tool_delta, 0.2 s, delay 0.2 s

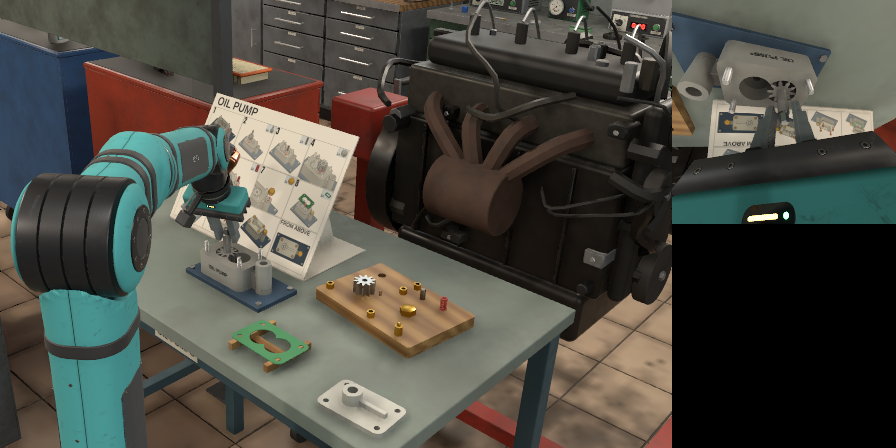R -186 651 1331, 12 91 41, -96 0 29, 22. Camera 1583, 2 42 91, 100 -4 0

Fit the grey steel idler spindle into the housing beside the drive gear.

R480468459501504501500
